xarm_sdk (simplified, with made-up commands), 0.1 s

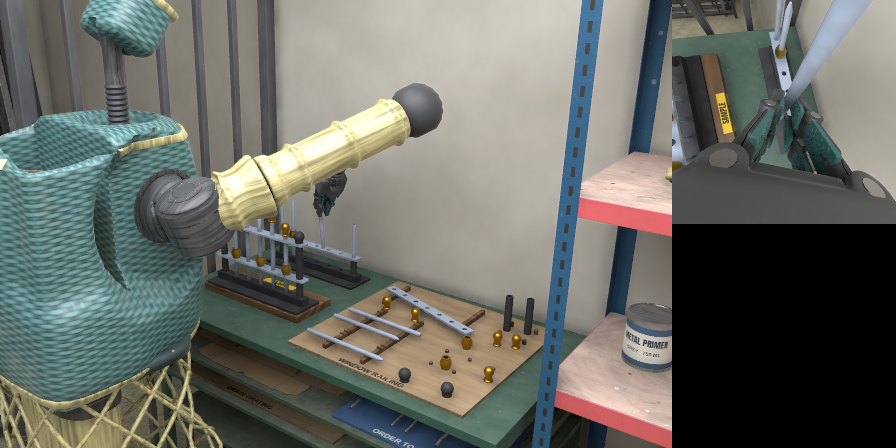R 763 114 245, 21 50 -84, 92 -39 0, 11. Base. Camera -709 -1331 915, 69 65 -33, 69 -73 0
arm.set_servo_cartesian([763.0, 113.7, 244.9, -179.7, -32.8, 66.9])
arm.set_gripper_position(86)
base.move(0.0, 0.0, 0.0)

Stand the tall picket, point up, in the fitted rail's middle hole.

arm.set_servo_cartesian([786.3, 149.2, 238.6, -179.8, -41.0, 64.9])
arm.set_gripper_position(3)
